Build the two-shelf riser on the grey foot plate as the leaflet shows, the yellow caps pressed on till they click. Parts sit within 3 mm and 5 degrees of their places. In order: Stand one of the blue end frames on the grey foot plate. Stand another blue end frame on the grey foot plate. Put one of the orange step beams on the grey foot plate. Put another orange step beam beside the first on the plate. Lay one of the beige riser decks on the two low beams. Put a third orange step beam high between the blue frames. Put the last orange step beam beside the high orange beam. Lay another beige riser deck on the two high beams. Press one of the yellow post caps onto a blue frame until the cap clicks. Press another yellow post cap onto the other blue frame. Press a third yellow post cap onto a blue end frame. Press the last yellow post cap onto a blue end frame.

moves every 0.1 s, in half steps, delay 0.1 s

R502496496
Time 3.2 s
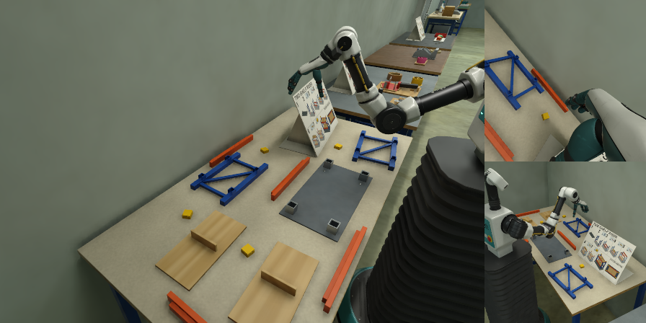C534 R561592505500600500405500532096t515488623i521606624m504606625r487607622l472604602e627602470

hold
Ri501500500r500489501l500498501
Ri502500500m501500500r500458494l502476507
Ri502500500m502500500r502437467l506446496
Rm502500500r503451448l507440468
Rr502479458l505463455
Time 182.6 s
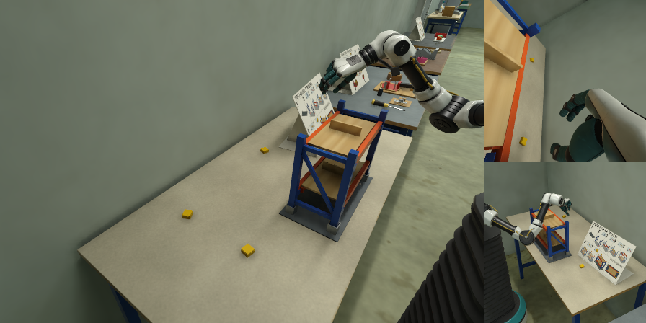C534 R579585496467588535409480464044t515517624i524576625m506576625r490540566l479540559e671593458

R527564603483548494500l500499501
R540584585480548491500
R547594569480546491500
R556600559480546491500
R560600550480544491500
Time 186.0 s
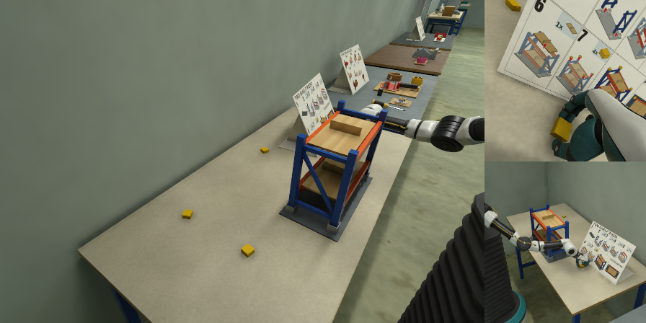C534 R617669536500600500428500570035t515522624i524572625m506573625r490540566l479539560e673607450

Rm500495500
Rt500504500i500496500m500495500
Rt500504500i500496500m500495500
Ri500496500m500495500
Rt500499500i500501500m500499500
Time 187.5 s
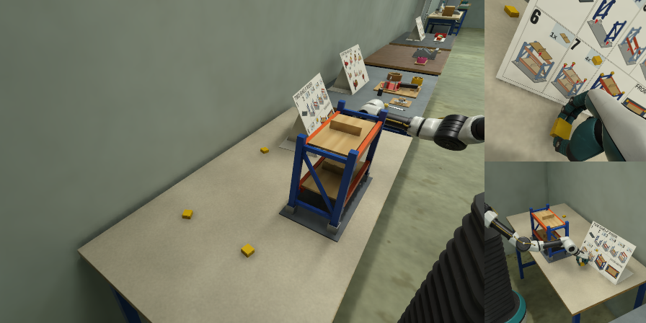C534 R617661536500600500428500570023t515528624i524566625m507566625r490540559l479540553e678606452

R502454496
R502472496r500501498l500501499
hold
hold
R499496497t503525491r499502499l500501499
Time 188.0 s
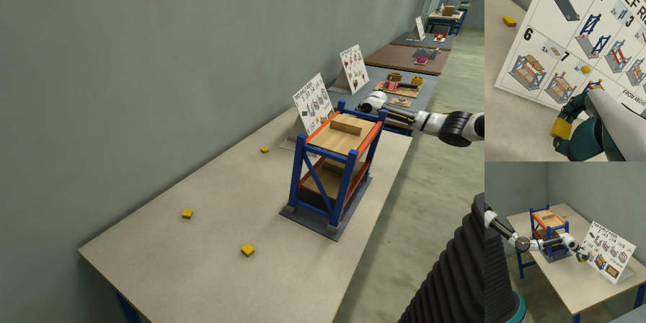C534 R617655536500600500428500570023t515528624i524566625m507566625r490542556l478541552e680604453

hold
hold
R493470488501498498500
R482440476503496495500
R474412466505494494500
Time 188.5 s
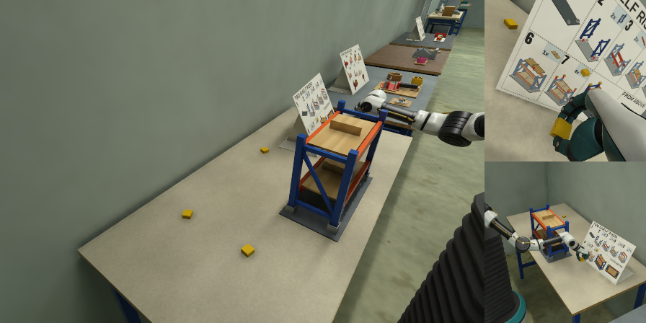C534 R615650534501600501427501569023t516528624i524566625m507566625r490543556l478542551e681603453

R470398455505494494500
R468386450507494494500
R467384449509494495500
R470384451511496496500
R472380451512498497500
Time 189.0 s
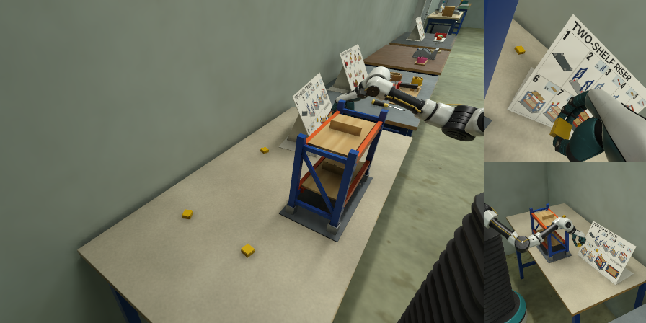C534 R607622523506599509424499565023t516528624i524566625m507566625r490543556l478542551e683599456

R475382451512498499500
R474386446512498499500
R472392436513496501500
R467400425514494504500
R466418413512492508500
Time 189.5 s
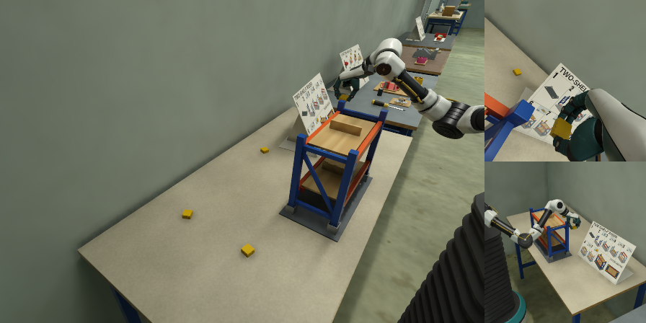C534 R600594508504598521422490562023t516528624i524566625m507566625r490543556l478542551e673599456

R464438408513492510500
R474476424509494509500
R483508448506494507500
R493516472
hold
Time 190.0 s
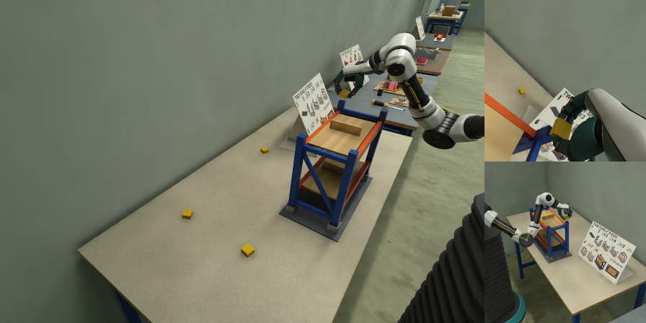C534 R594589492496596528420480557023t516528624i524566625m507566625r490543556l478542551e667605450

hold
hold
hold
hold
R499498497
R499502497
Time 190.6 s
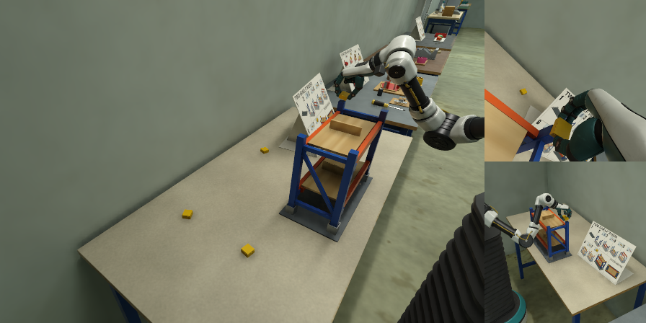C534 R594589492496596528420480557023t516528624i524566625m507566625r490543556l478542551e667605450

R500506496
R500508496
R500508496
R499508497
R498506499502500501500
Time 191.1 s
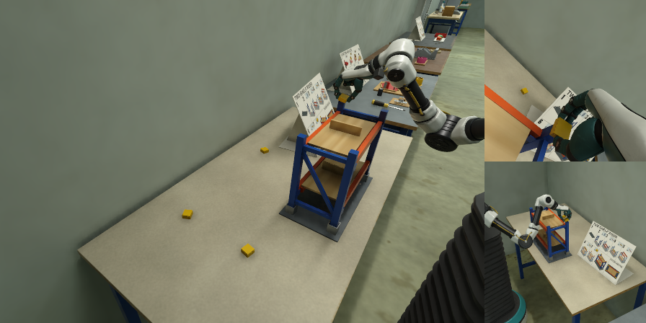C534 R594592492496596528420480557023t516528624i524566625m507566625r490543556l478542551e668607450

R498502504
R499498506
R499496506
R500496504
R497498505491500500500
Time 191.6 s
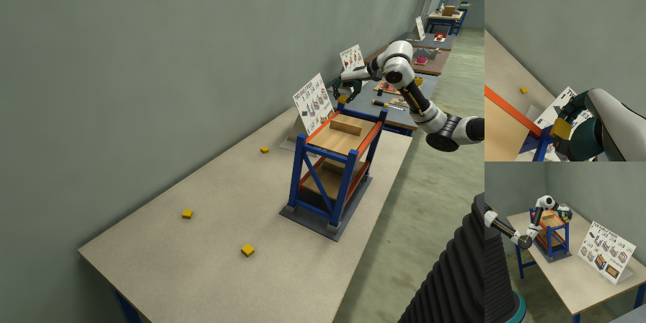C534 R593592494496596528420480557023t516527624i524565625m507566625r490543556l478542551e669607450

R497500505483500499500
R497502507473500496500
R497504507467500495500
R497504505469502496500
R500506500478502496500
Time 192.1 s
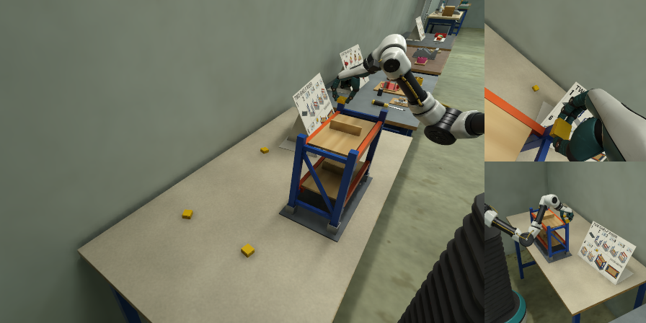C534 R593594495499600508420494560023t516527624i524565625m507565625r490543556l478542551e667602453

R500508496487500499500
R500506496
R503506495
R500510496
R500512496
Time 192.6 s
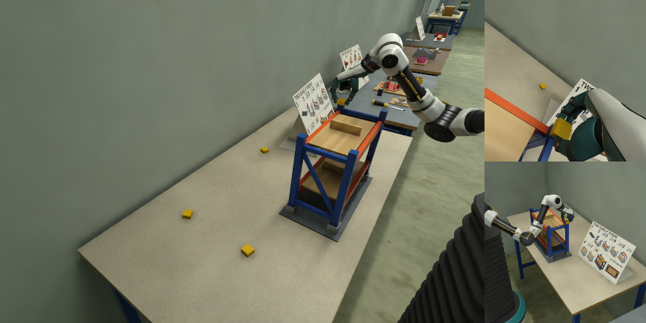C534 R593595494499600500420499560023t516528624i524566625m507566625r490543556l478542551e667600454

R500514496
R498498499500500500500
R499498497
hold
hold
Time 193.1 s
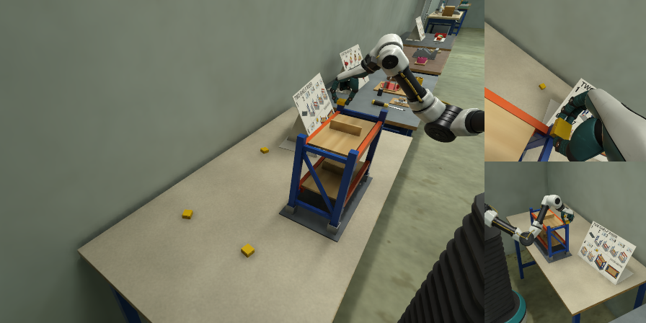C534 R593596495499600500420499560023t516528624i524566625m507566625r490543556l478542551e668600454

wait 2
Rt503525492i498488497m499489496
R500498496499498497500t502512497i499494499m499494498
Rt500499500i500501500m501500500
R500500496t500497500i500502500m500502500
Rt500496500i500504500m500504500
Rt500497500i500504500m500504500
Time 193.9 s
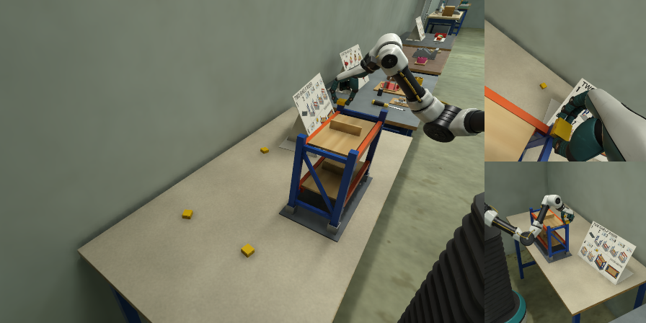C534 R593596494500600500420500559029t516525624i524569625m507569625r490543556l478542551e667600454

Rt500497500i500502500
Rm500501500r500499502l500499501
Ri500501500m499501500r500498506l501498505
R500476500t500495500i500506500m499506500r500499504l500499504
R498448504500502500500r500499506l501499506
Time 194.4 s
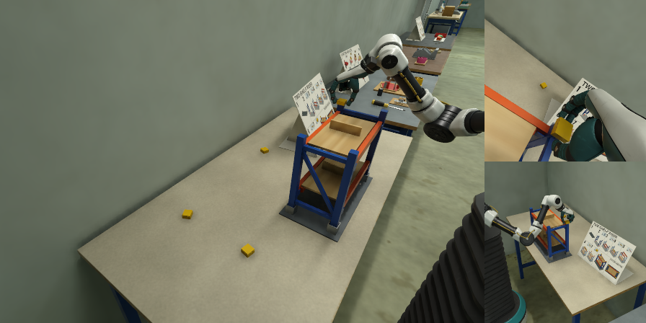C534 R593595495500600500420500559037t515521624i524573625m506573625r490541560l478540555e666599454

R493434523494502499500r500499505
R488438550485500499500l501499503
R484456563478498499500r500500502
R481478560476494500500r500500501l500500501
R477504549476492500500
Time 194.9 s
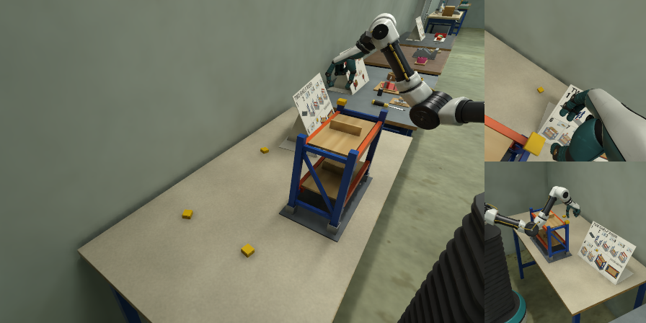C534 R590583505501599487419508559045t515517624i524577625m506577625r490540565l479539559e652588455

R474526541477490502500
R477542529483492503500
R484550521488494503500
R492538512
R498516504
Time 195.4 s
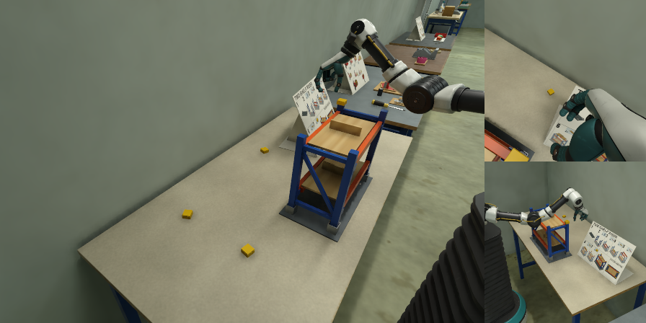C534 R584592513501595470415517550045t515517624i524577625m506577625r490540566l478539559e642575454

hold
hold
R502496496500500500500
hold
hold
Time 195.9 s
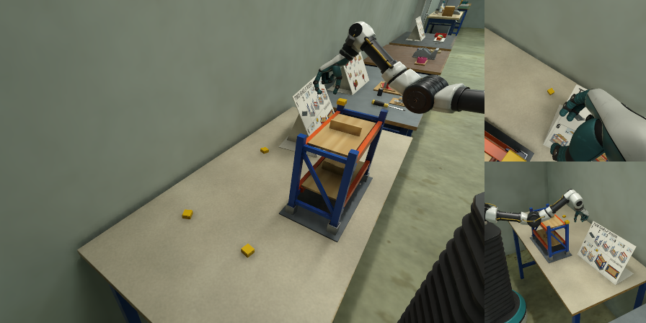C534 R584593514501595470415517550045t515517624i524577625m506577625r490540566l478539559e642575454

B504503504
B511509511
B518516517
R489498490 B525521523
B531526529
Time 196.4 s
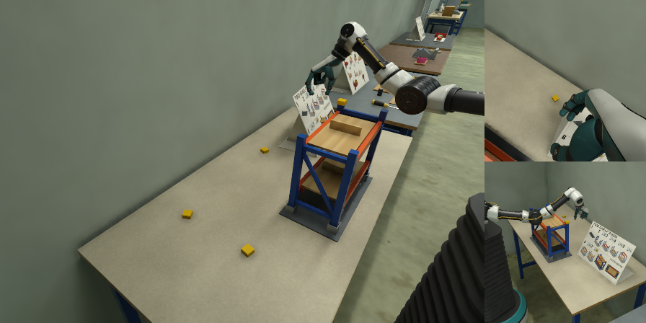C534 R572593509502595470413516547045t515517624i524577625m506577625r490540566l478539559e633575451

B536531535
B539535538
B542538541
B543539543
B544540545
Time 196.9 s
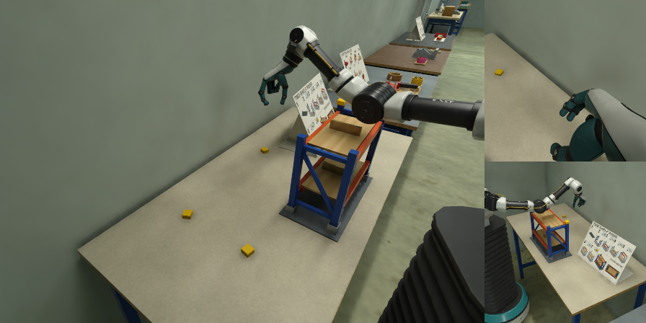C534 R523593483506595471408517535045t515517624i524577625m506577625r490540566l478539559e595575436

B543539543
B541536540
B539534538
B534530534
B529526528
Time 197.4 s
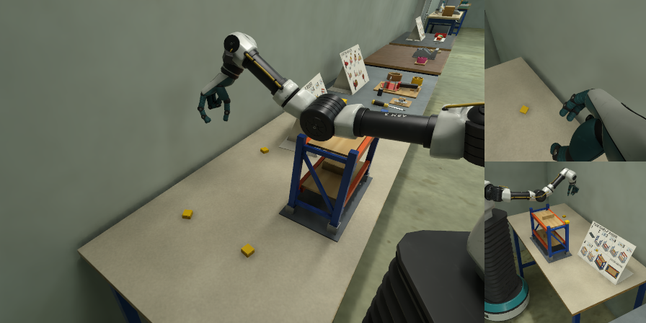C534 R472593444511595472403517519045t515517624i524577625m506577625r490540566l478539559e547575407

B523520522
B517514517
B510508510
hold
hold
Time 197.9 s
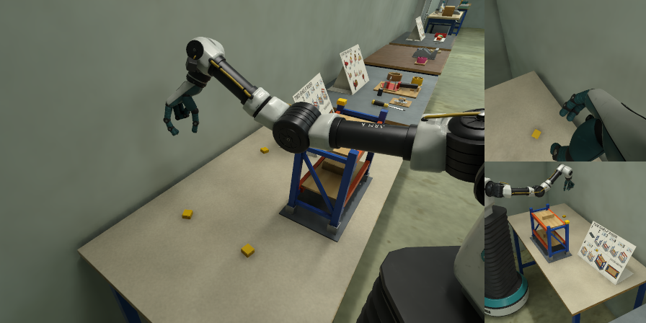C534 R457593430513595473402517514045t515517624i524577625m506577625r490540566l478539559e534575397

hold
hold
hold
hold
hold
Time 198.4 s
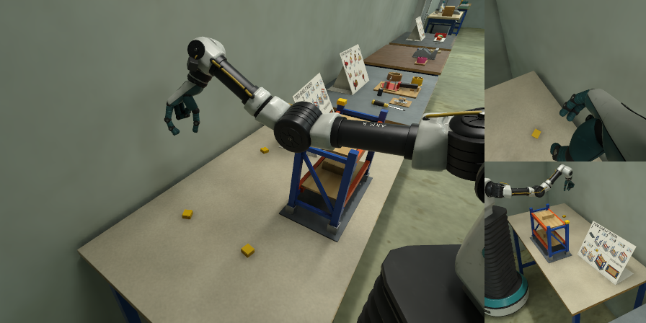C534 R458593430513595473402517514045t515517624i524577625m506577625r490540566l478539559e534575397

hold
hold
R499524493504500500500
R493554486509500500500
R489584481513500500500
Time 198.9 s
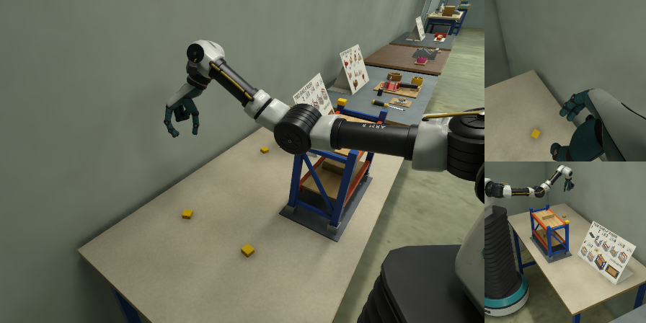C534 R457597430513596475402517514045t515517624i524577625m506577625r490540566l478539559e534576397

R487600481516502503500
R490612480517502506500
R494614480517502506500
R497612479516502508500
R498616475515502509500
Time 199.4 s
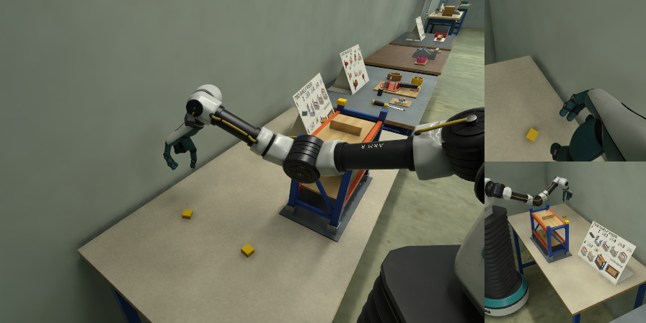C534 R453628425509599490402510518045t515517624i524577625m506577625r490540566l478539559e542599392

R500612476516502512500
R504604478515500511500
R506584483511500510500
R507562490
R505534494
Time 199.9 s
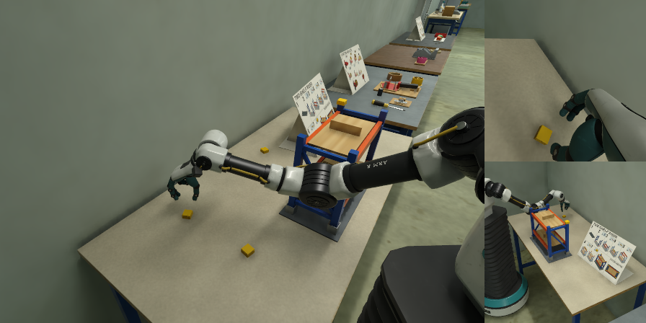C534 R453653421501600500402501519045t515517624i524577625m506577625r490540566l478539559e551613387

hold
R501496498
hold
hold
R501522498t500503500i499499500m500499500
R501548498t500509499i499495499m500495499r500500498l501500498
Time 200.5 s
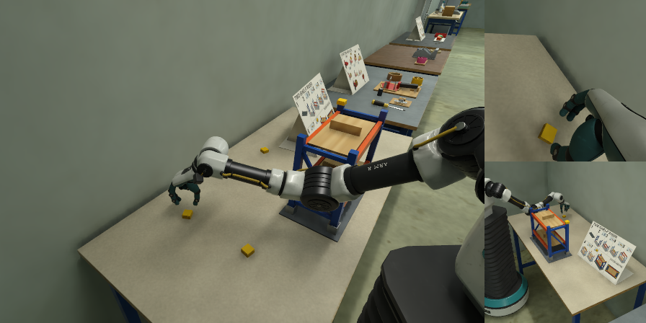C534 R453656421500600500402500519044t515518624i524577625m506577625r490540566l478539559e551614386

R504560497t500504500i500498500m500498500r501500500l501500500
R502548496502500501500t500509499i500495500m500495499r500500498l500500498
R502532496t500501500i500500501m500499500r500500501l500500501
R501514498t500509498i499495499m500495499r500500499l500500499
Rt499495501i500501500m500501501r500500502l500500501
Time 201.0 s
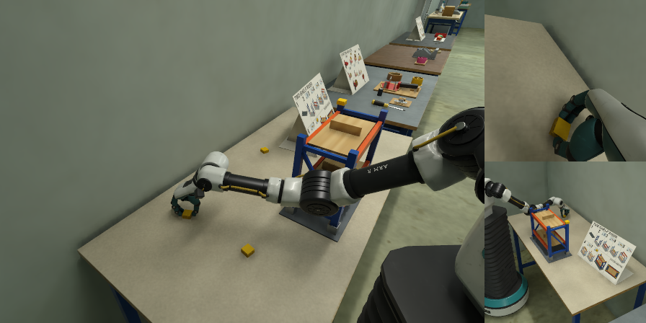C534 R453668421501600500402501519030t516527623i523572625m506571624r490540565l479539559e549615384

Rl500500501
R504496497t500492502
Rt500503500i500496500m500495500
Rt500505500m500495500
Rt500506500i500496500m500495500
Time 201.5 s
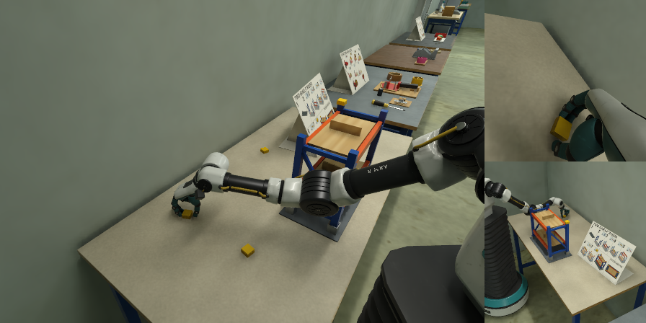C534 R453668421501600501402500519030t515525624i523569625m506569625r490540566l478539559e550615384

Rt500504500i500496500m500495500
Rt500499500i500496500m500498500
Rt500504499i500499500m500498499
Rt501516496i499495499m500494498r500500498l500500498
Rt503526492i499491497m500490496r500500497l501500497
Rt503527491i499488496m499487495r500500497
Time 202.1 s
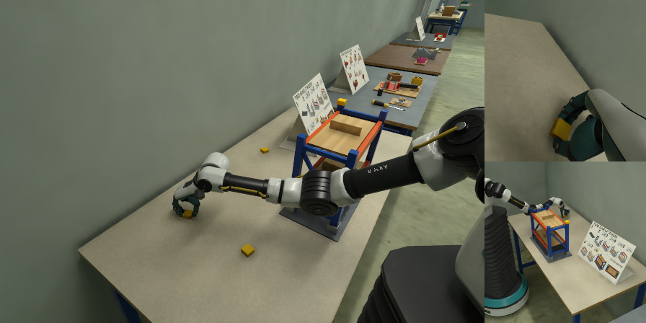C534 R453668421501600501402500519025t515527624i523567625m506567625r490540565l478539558e550615384

Rt503526491i499487496m499486494r500500497l501501497
R501488498r500500497
R502476496r500500497l500500498
R502460496r500500497l500500498
R504448497
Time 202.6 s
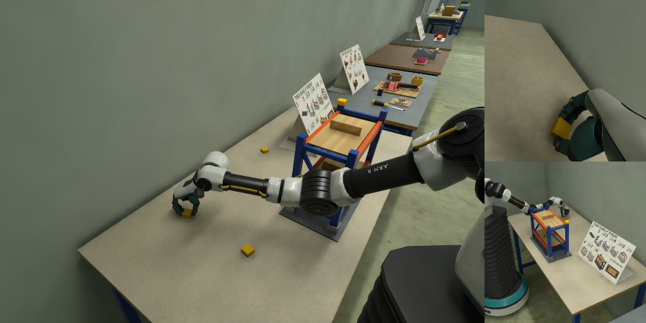C534 R453667421500600501402500519023t515528624i524567625m506566625r490540561l479540555e550615384

R503442499r500501497l500501498
R503448499
R501462498
Rr499501499l500501499
hold
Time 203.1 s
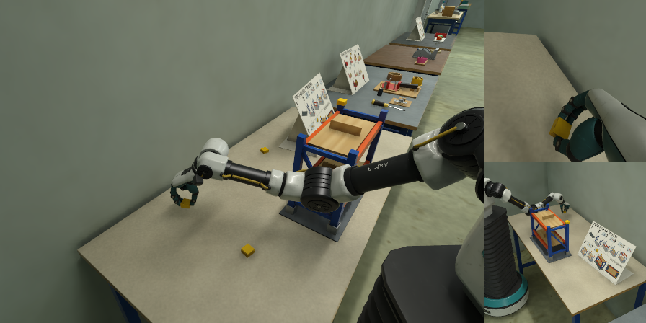C534 R453655421500600501402500519023t515528624i524567625m506566625r490541557l479541552e550614386

hold
Ri498487496r500501499
R503490499
R500462500506500501500
R495428502513500501500
R490394502518500504500
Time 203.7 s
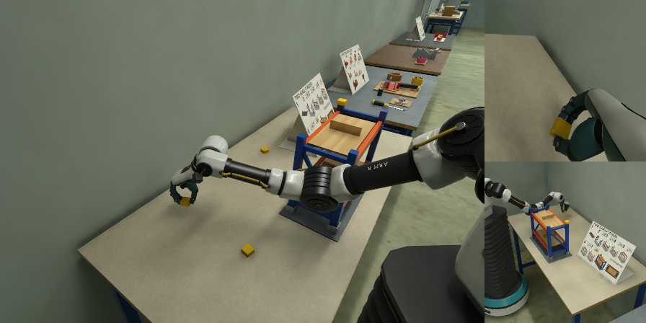C534 R453650422500600503402500519023t515528624i524567625m506566625r490542556l478542551e550613387

R489372504520500505500
R491360505522502506500
R492360503523502508500
R495360502523502508500
R496358503524502509500
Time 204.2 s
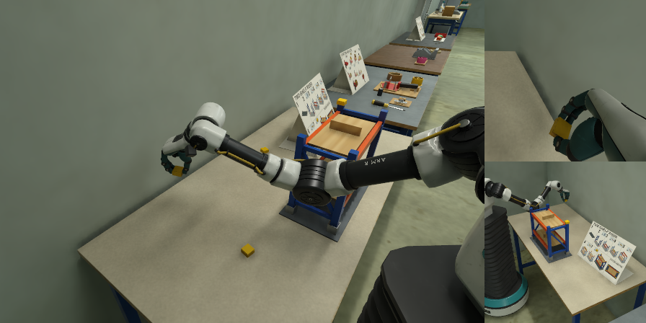C534 R450618424494597522402490519023t515528624i524567625m506566625r490542556l478542551e543606386

R497360501522504510500
R499366497521502512500
R502388496518502508500
R503414499514500507500
R503452499507500503500
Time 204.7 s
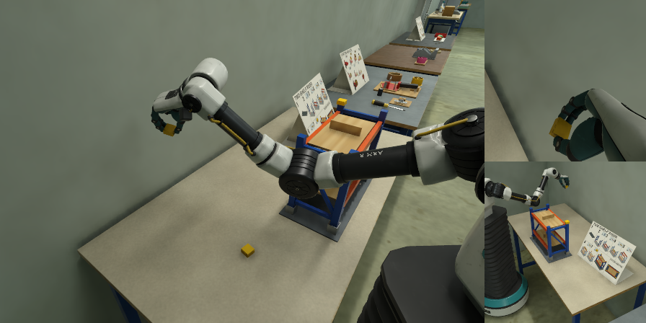C534 R449587425487592538404479519023t515528624i524567625m506566625r490542556l478542551e535598383

hold
hold
hold
hold
hold
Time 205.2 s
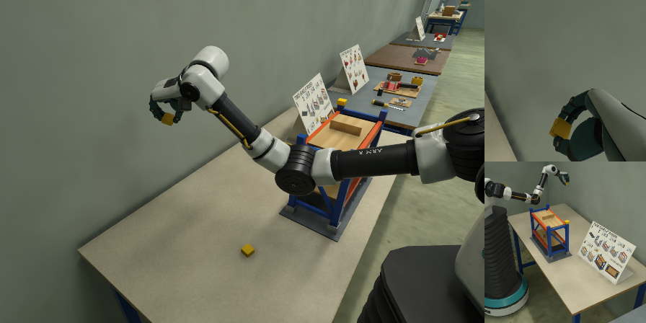C534 R449581425486590541404477518023t515528624i524567625m506566625r490542556l478542551e533596383

hold
B496505493
B489513481
B481522468
B474530457
B469537447
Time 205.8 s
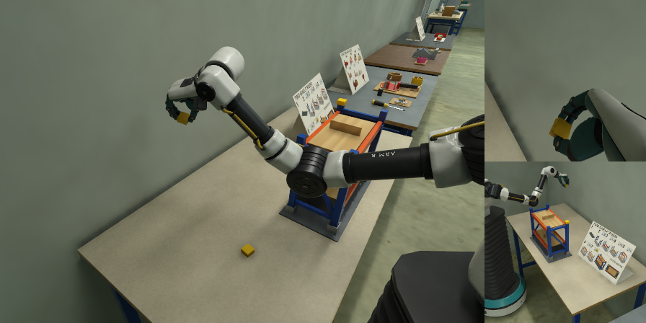C534 R467582430490590542406477526023t515528624i524567625m506566625r490542556l478542551e548597380

B466541441
B465542440
B466542440
B469539444
B473532453
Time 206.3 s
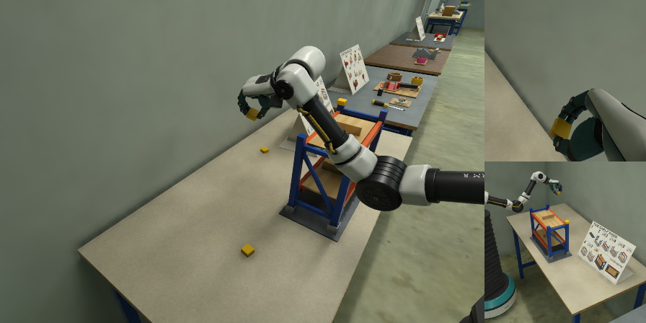C534 R516581433499590543414476546023t515528624i524567625m506566625r490542556l478542551e584596367

B478526462
B485518474
B493508487
hold
hold
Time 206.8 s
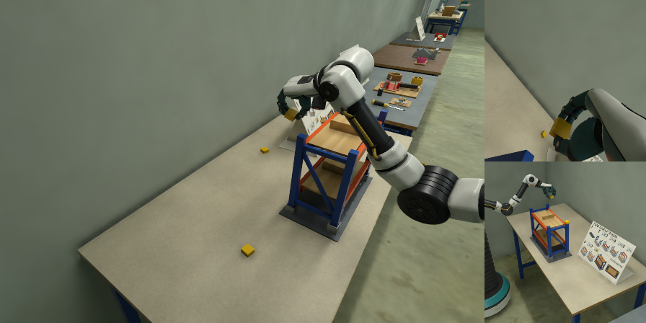C534 R535581432502590543419477553023t515528624i524567625m506566625r490542556l478542551e597596361

hold
hold
hold
hold
hold
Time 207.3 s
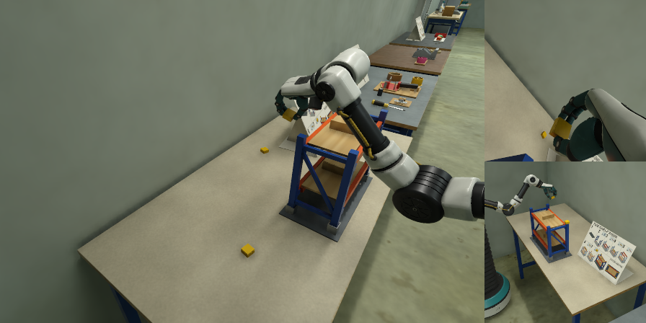C534 R534581432502590543418477553023t515528624i524567625m506566625r490542556l478542551e596596361

hold
hold
hold
R510494493493498506500
R519496491484496515500
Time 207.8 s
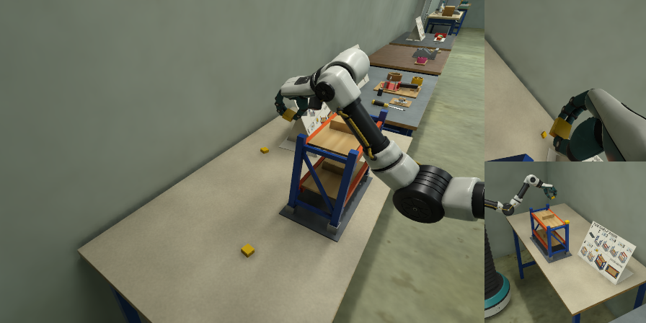C534 R534582432501591541418477553023t515528624i524567625m506566625r490542556l478542551e597596362

R528496493475494519500
R532498493469494523500
R534500489467494524500
R535504486465494523500
R534504485465494519500
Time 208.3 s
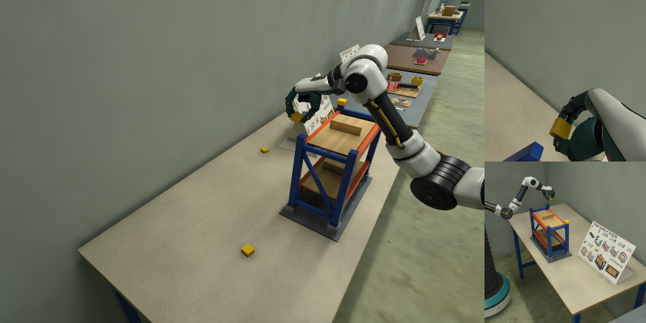C534 R540583430483597519420475555023t515528624i524567625m506566625r490542556l478542551e612596371

R529506485466494517500
R522520486474496512500
R514532489483498508500
R505526494
R502508496496500503500
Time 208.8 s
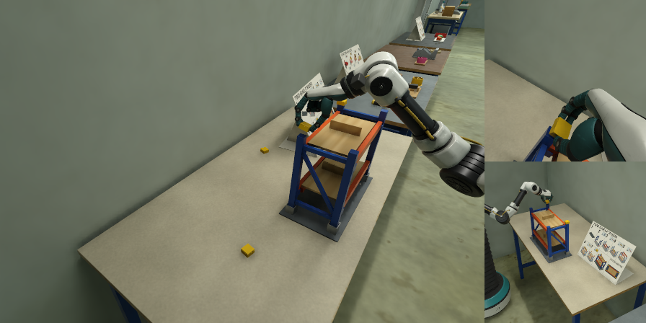C534 R546589427473596497421479557023t515528624i524567625m506566625r490542556l478542551e634593379

hold
hold
hold
R501500498
R499506497t502526490m500487495
R500508496
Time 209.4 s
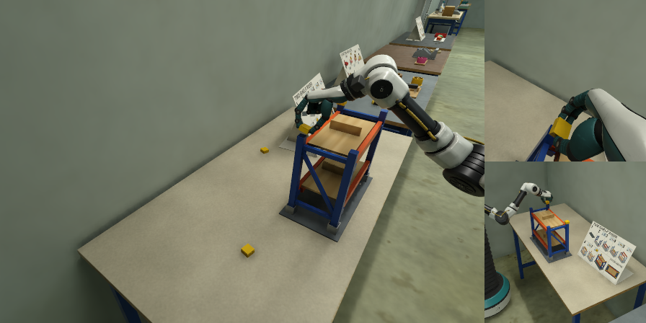C534 R546590427472596496421479558023t515528624i524567625m506566625r490542556l478542551e635593379

R500508496
R500508496
R497504496
R493500497
R489496495
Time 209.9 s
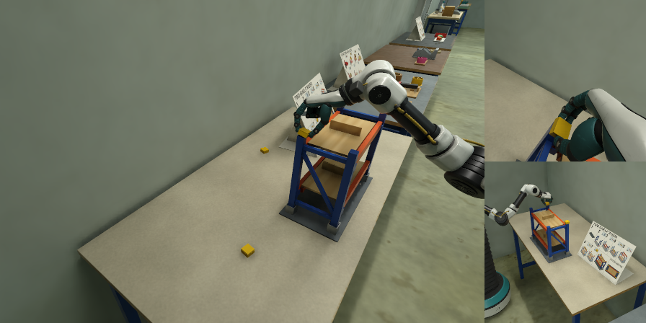C534 R545592427472596496421479558023t515528624i524567625m507566625r490542556l478542551e635595378

R491498496
R493498497500500496500
R493500497501500487500
R491502496504500478500
R490504498505500469500
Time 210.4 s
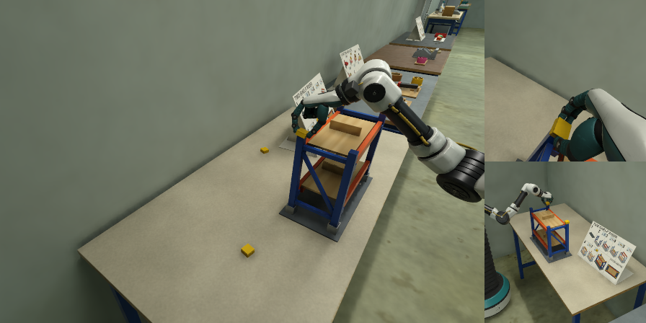C534 R544593426476597496420482558023t515528624i524566625m507566625r490542556l478542551e629596376

R491504496505500467500
R494506495505500471500
R497506496502500481500
R502506496502498492500
R502506496
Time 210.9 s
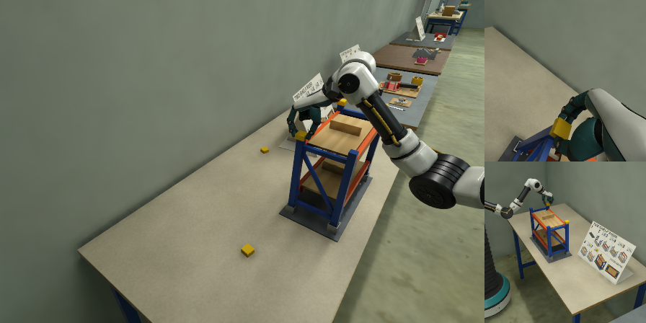C534 R543595426500600499418500557023t515528624i524566625m507566625r490542556l478542551e610595371

R502508496
R502510496
R500514496
R500516496t504526491m498487495
hold
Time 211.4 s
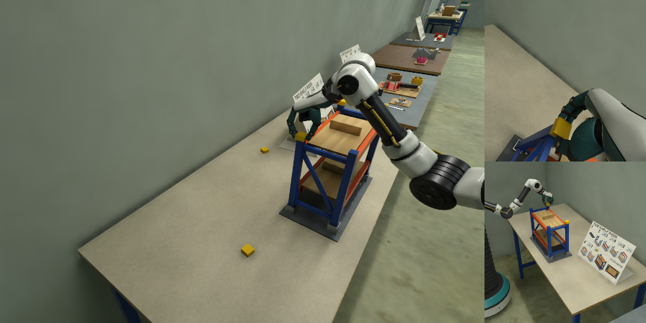C534 R543596426499600501418499557023t515528624i524566625m507566625r490542556l478542551e610596370

hold
hold
R499498497500500500500
hold
hold
hold
